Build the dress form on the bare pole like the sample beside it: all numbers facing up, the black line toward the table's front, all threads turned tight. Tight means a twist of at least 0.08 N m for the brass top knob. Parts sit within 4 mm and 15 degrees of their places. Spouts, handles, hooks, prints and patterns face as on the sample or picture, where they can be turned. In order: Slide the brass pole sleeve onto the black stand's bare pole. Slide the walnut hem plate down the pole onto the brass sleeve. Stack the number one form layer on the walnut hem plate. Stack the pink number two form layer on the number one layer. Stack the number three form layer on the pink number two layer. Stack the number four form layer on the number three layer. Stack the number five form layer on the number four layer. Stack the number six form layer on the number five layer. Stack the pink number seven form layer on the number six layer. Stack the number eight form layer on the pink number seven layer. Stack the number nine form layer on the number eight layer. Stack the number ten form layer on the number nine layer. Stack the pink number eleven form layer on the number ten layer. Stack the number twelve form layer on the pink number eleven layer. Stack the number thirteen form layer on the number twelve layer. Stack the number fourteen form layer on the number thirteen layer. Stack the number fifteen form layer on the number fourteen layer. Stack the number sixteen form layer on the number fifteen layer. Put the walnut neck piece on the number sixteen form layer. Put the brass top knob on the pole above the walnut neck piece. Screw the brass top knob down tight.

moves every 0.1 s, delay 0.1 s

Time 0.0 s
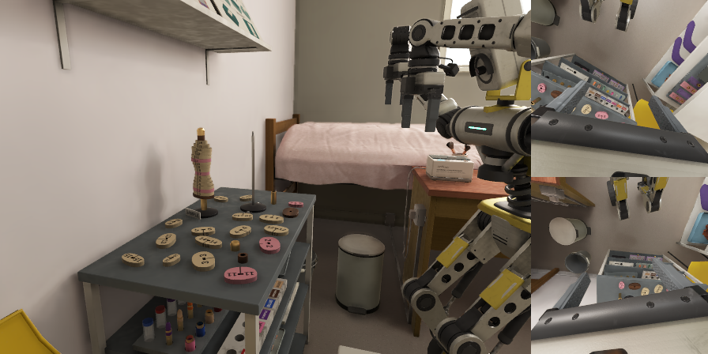C512 R611498538500600500505500400110e643464599 L594512454500600500505500400110e634471396

hold
R499503500500503500500
R498509500500508499500
R496514499500513498500
R495517499500517497500
R495519499500518497500
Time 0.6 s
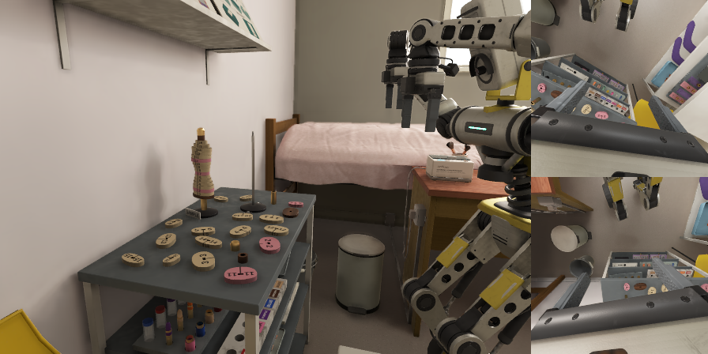C512 R610502538502600500491500400110e643465599 L594512454500600500505500400110e634471396

R495520498499518497500
R495519498499518498500
R495519499499518498490
R495519499499518498500
R495519498498518498492e492510505
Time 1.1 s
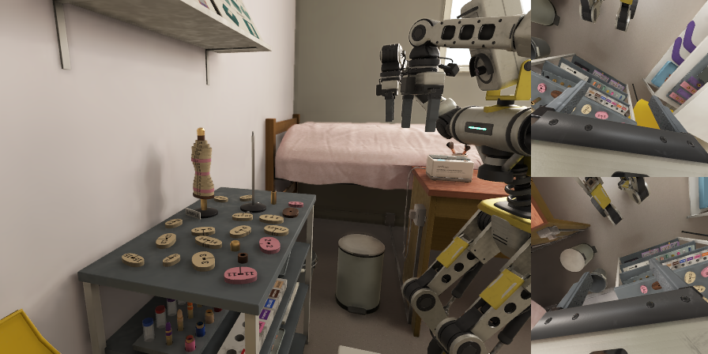C512 R607513537507600497458500409100e641467600 L594512454500600500505500400110e634471396

R495519498498518498500e492511505
R495519499498518498492
R495519498498518498500
R495519498498518498492
R494519498498518498500
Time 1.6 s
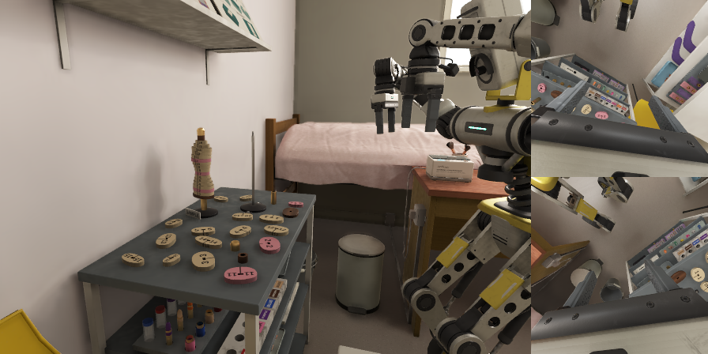C512 R605523536509599491430500429077e638471602 L594512454500600500505500400110e634471395

R494519498498518498493e495511505
R494519498498518499500e495512506
R494519498498518499492
R495519498498518499500
R495519498497518499492
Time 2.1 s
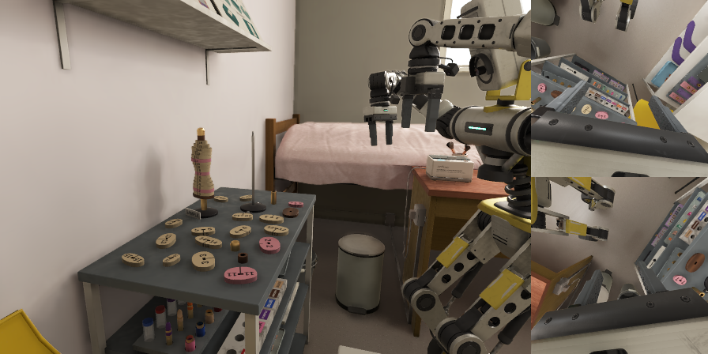C512 R601534535508599485410500457062e635476604 L594512454500600500505500400110e634471396

R494519499497518499500
R494519499497518499493e497512506
R494519498497518500500e497513506
R494519498498518500497e497512505
R494518498498518500500e496514505
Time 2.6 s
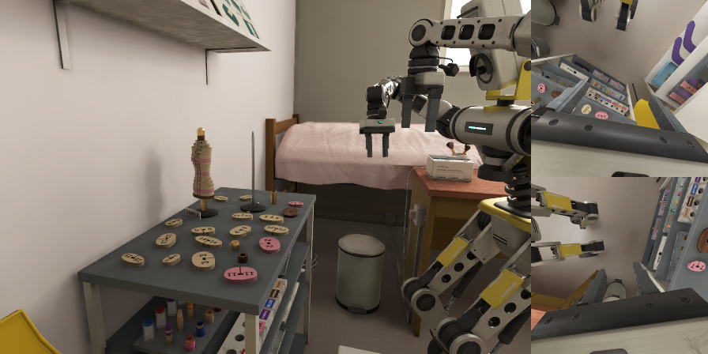C512 R598544534503597478401500489044e634481607 L594512454500600500505500400110e634471395

R493518498497518500500e497516507
R493519499497518501500e498513505
R494519499497518501500e499511504
R494519499497519501500e498513504
R494519499498519501500e496512502
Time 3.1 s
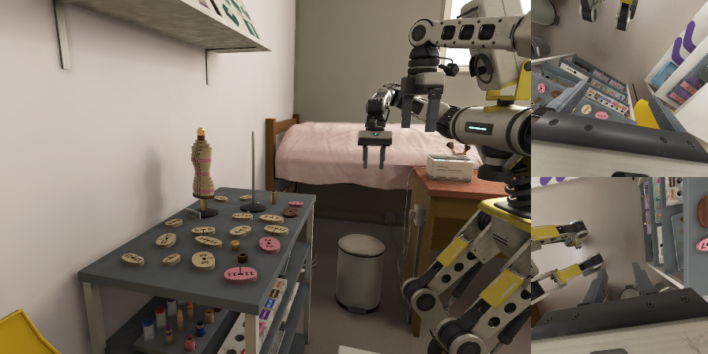C512 R595554533494596473403500523044e633488610 L594512454500600500505500400110e634471396

R494519499498518501500e496511502
R493519499497518501500e496513502
R493519499497518501500e495512501
R494518499498518501500
R495516499498515502500
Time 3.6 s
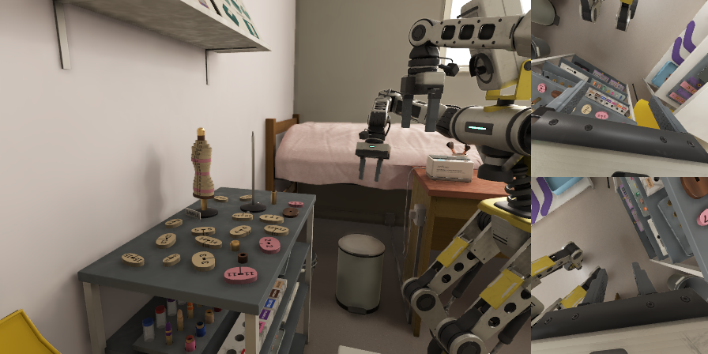C512 R591565533483595473416500555044e630495611 L594512454500600500505500400110e634471396

R496513499499512502500e496511501
R497508500499508501500e497510500
Re499505500
hold
hold
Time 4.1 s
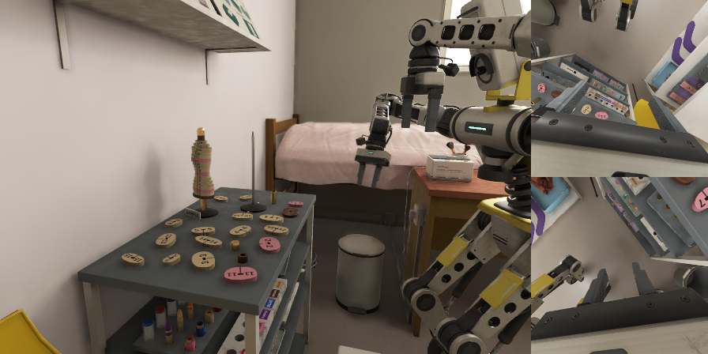C512 R590570532477594474426500567044e628499611 L594512454500600500505500400110e634471396

hold
B503500500
B511500501
B523500502
B534500502
B544500503
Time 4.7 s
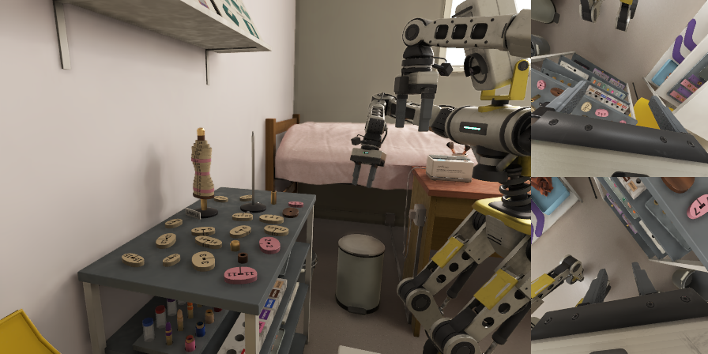C512 R583569532477594474425500567044e624499610 L587512453500600500506500400110e630471395

B552500504
R499501500 B559500504
B563500504
B566501504
B566501505
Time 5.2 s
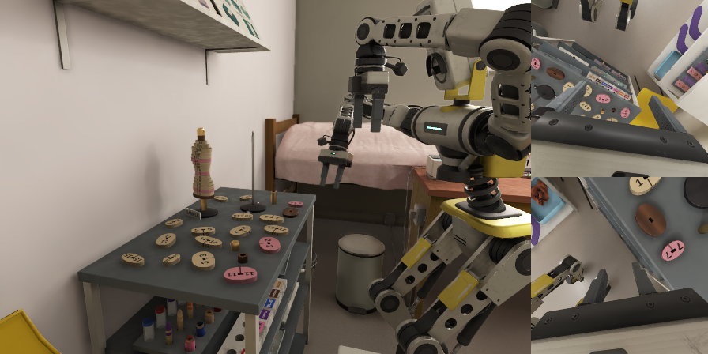C512 R552570529477594474424500566044e593499608 L557512450500600500507500400110e603471393

B565500505
B562500504
B557500503
B550500503
B541500503
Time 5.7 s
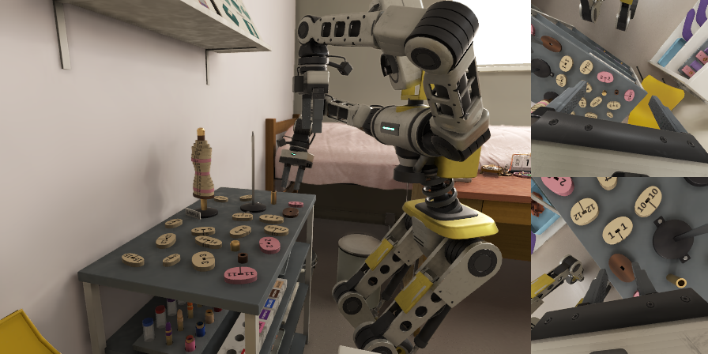C512 R518570524478594474423500564044e557499604 L524512446500600500509500400110e570471389

B531500503
B520500502
B509500500
B502500493
B499500479
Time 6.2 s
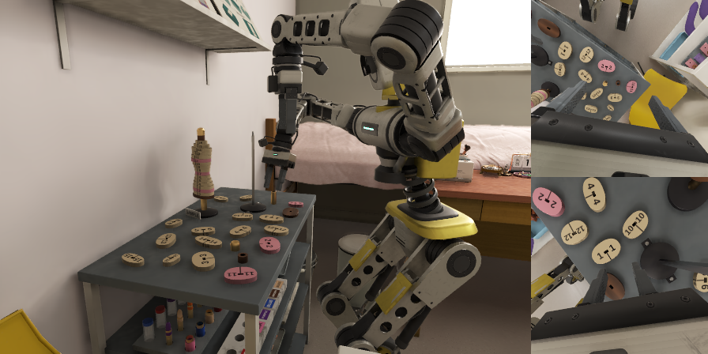C512 R506570523478594473423500564044e542499603 L513512444500600500509500400110e556471388

B499500462
R500500501 L499500501 B500500448
B501500439
R500500501 L500500501 B501500434
B500500433
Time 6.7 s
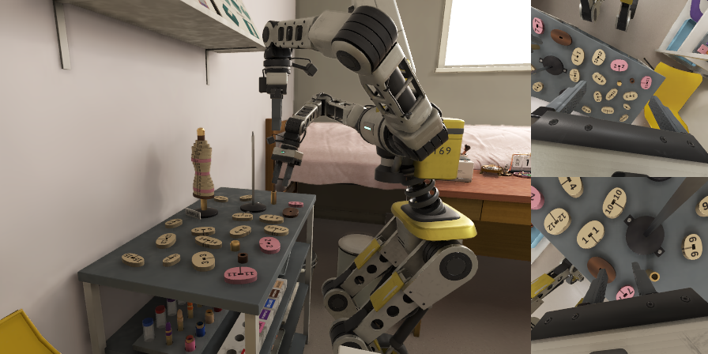C512 R513570539474594478435500576044e560499611 L506512461500600500492500400110e541471396

B500500439
B500500449
B500500463
B500500480
R500500499 L500500499
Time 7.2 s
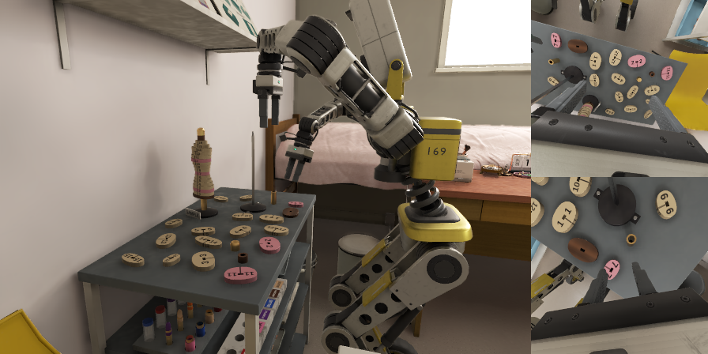C512 R524570556470594483451500587044e586499617 L503512480500600500473500404110e523471411

hold
L500500499
R500500500
hold
hold
R500502500 L500502500
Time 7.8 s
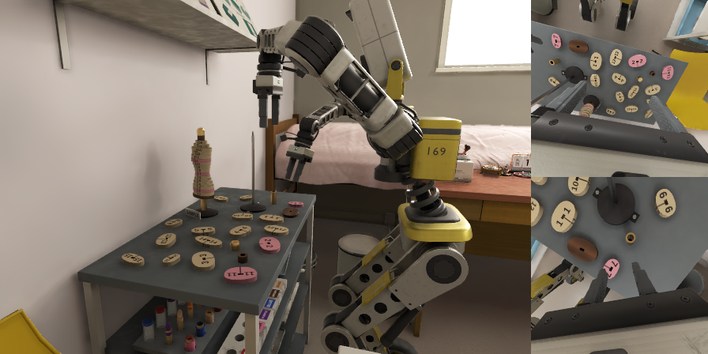C512 R524570556470594483451500587044e586499617 L503512480500600500473500404110e522471412

R500508500e500508500 L500508500e500508500
R500513500e500513500 L500513500e500513500
R500512500e501513500 L500512500e500513500
R500505500 L500505500
hold
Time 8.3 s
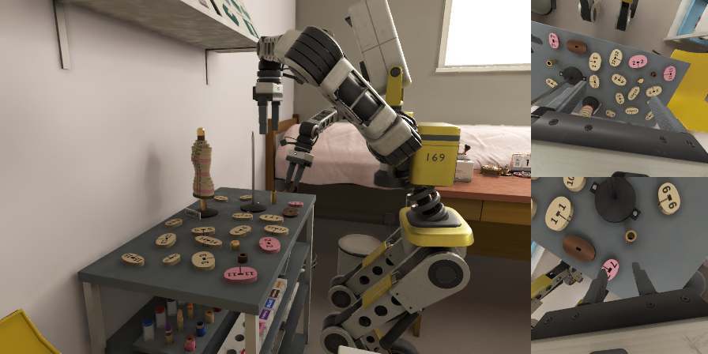C512 R524574556470594483451500587044e586503617 L503517480500600500473500404110e522475412

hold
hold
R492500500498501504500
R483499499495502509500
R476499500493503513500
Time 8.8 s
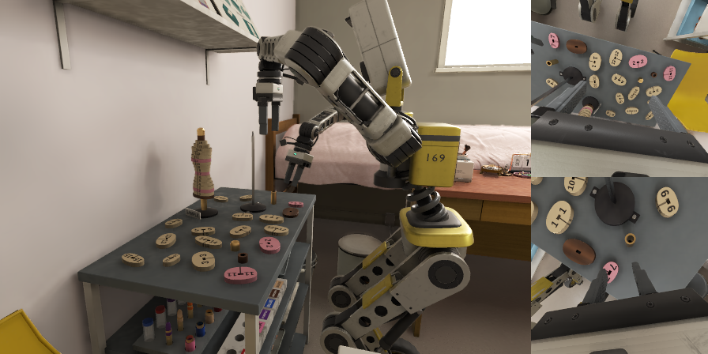C512 R522574555466592481452500588044e587504617 L503517480500600500473500404110e522475412

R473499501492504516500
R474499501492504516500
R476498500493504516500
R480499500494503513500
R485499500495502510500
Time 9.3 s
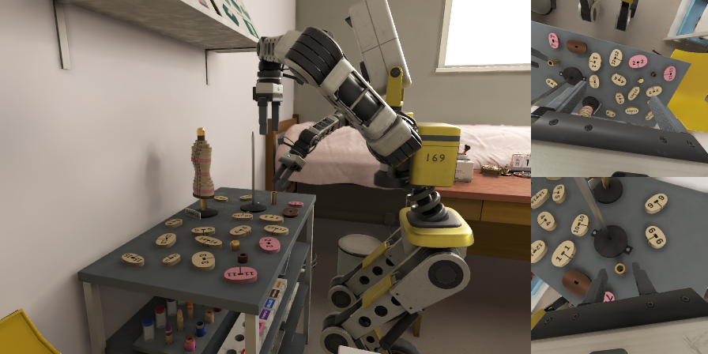C512 R509573555441576473458500591044e590510619 L503517480500600500473500404110e522475412

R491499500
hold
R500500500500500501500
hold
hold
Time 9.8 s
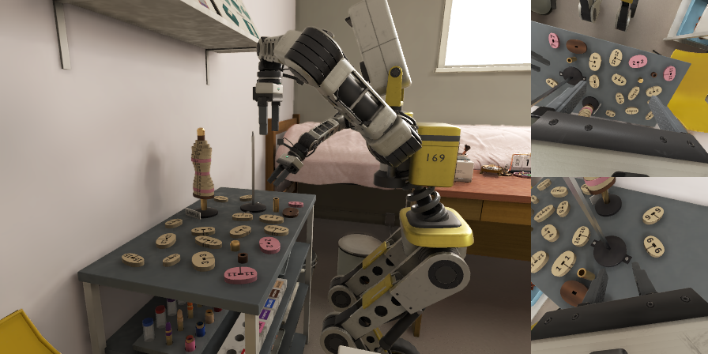C512 R505573555435571471459500591044e590513620 L503517480500600500473500404110e522475412

R501500490500504499500
R501500480500509499500e477502494
R502500472501512500500e465504489
R503500468500514500500e457505484
R503499467499515501500e452506478
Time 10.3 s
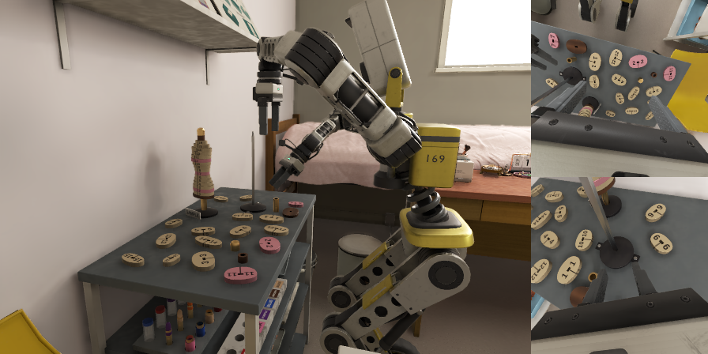C512 R506573546433571481472499596044e582514617 L503517480500600500473500404110e522476412

R503499469500514501500
R502500475500512500500
R502500481500509500500
R501501490500505500500
hold
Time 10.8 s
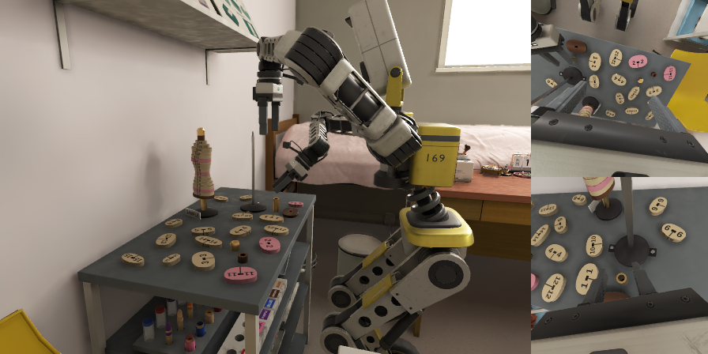C512 R508573533429571495493500600044e560518605 L503517480500600500473500404110e522475412

R500500500
hold
R500501500
R500510500
R500519501
R500524501
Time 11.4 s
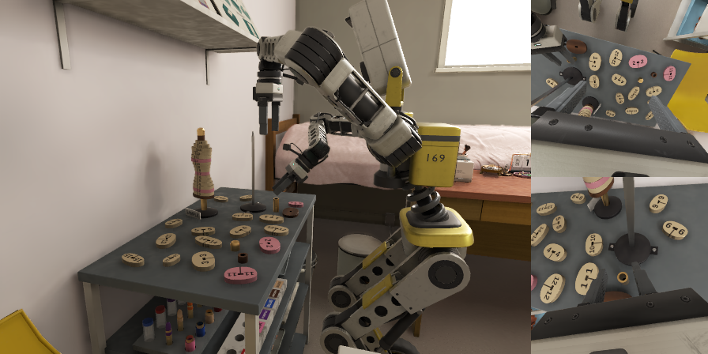C512 R508576533429571496494500600044e558519604 L503517480500600500473500404110e522475412

R500523500e499512500
R501519500
R500512500
R500507500
hold
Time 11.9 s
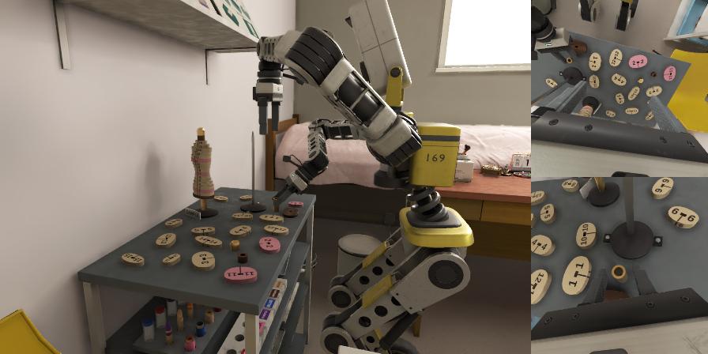C512 R508586533429571496494500600044e558526603 L503517480500600500473500404110e522475412

hold
R500499500500500500474
hold
R500500500
hold
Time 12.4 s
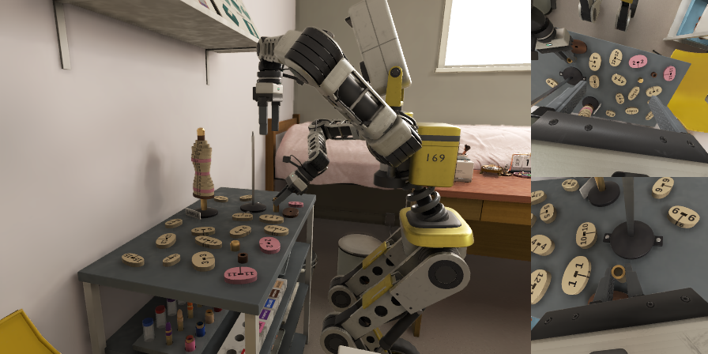C512 R508586533429571496493500600020e558526603 L503517480500600500473500404110e522475412

R500498500
R500487500
R499472501500499500500
R499458501e505470505 Le500500501
R498449500500499500500e505463504
R498445500500499500500e508464504
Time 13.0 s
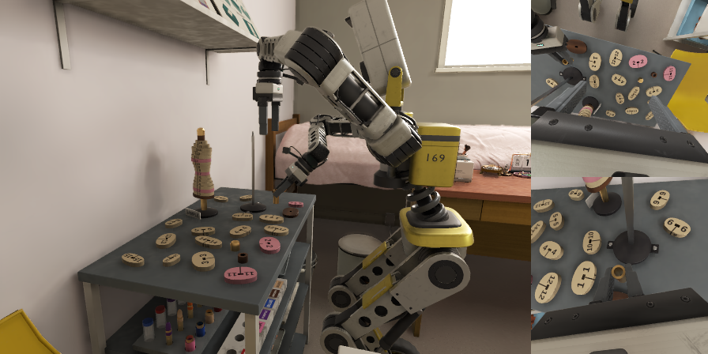C512 R507575533430571495493500600021e559519605 L503517480500600500473500404110e522475412

R497445501500498500500e512466504
R496445502500498500500e514467504
R495445502500498500500e514470502
R494446501e512473501
R493446502500499500500e510476498
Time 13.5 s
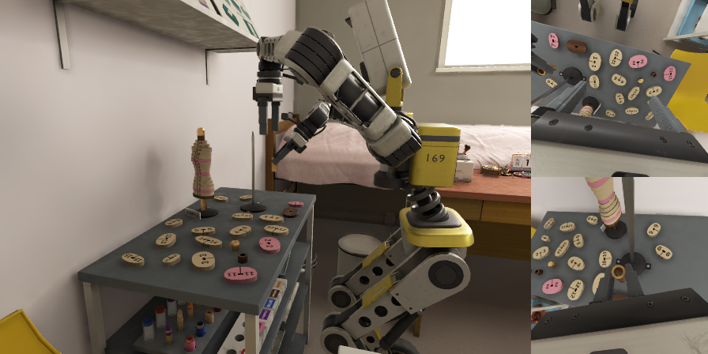C512 R506545534430571493489500599021e565501607 L503517480500600500473500404110e522476412

R491446503500498500500e510478498
R490447504
R487451505500499500500
R482457506500498500500
R475471508
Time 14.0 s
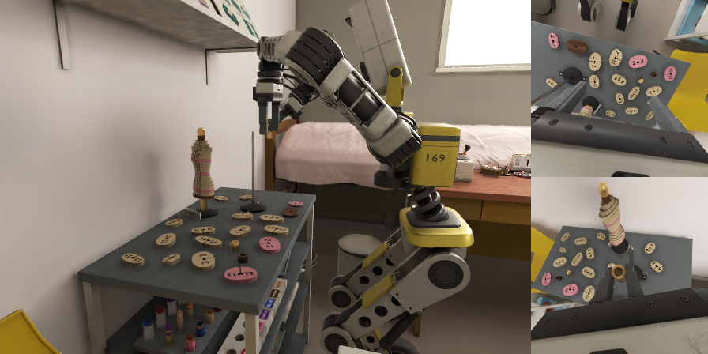C512 R501517535430571491487500599021e569490605 L503517480500600500473500404110e522475412

R471486510
R473500510
R478507508500499501500
R488506505
hold
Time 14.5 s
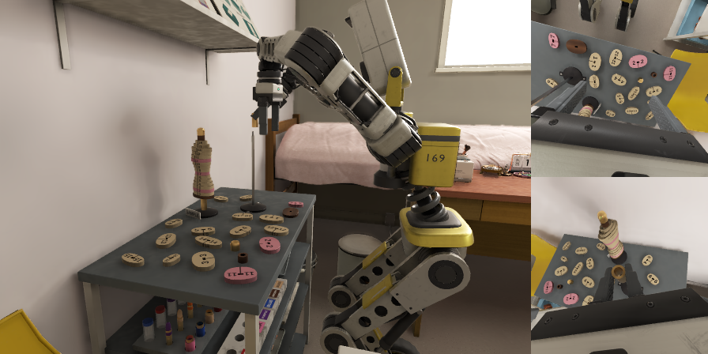C512 R487510540430571489485500599021e566490603 L503517480500600500473500404110e522475412

hold
hold
R500503500
R500506500
R500508500e502500501
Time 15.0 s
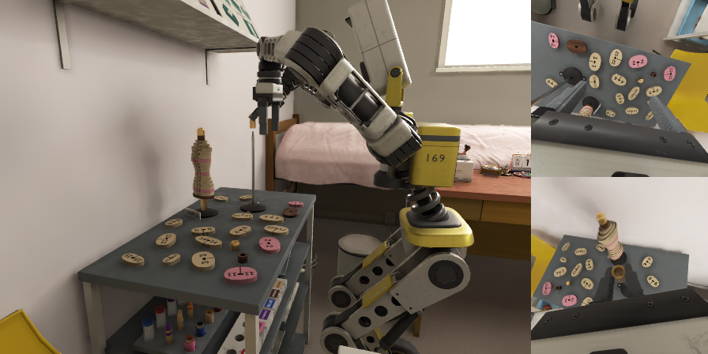C512 R486511540430571489484500599021e565491603 L503517480500600500473500404110e522475412

R501508500
R501509500
R500511500
R500513500
R500516500
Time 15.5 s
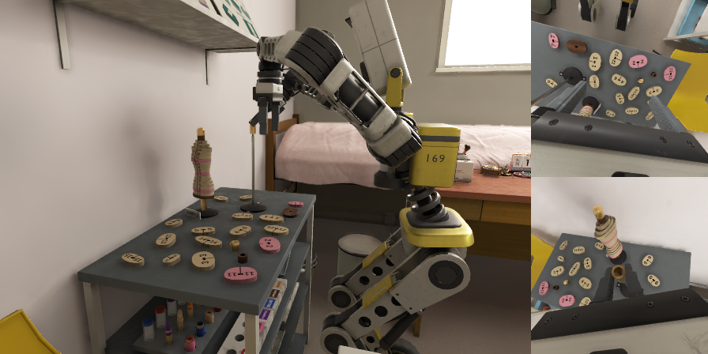C512 R486516540430571489484500599021e566492604 L503517480500600500473500404110e522476412

R500524500
R500532500
R500541500
R500548500e497518504
R501551500
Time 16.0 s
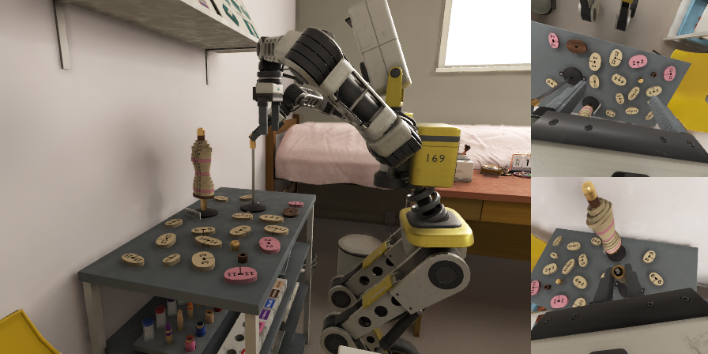C512 R486531540430571489484500599021e565499606 L503517480500600500473500404110e522476412

R501551500
R500551500
R500550500
R501549500e496524500
R501548500e496524499
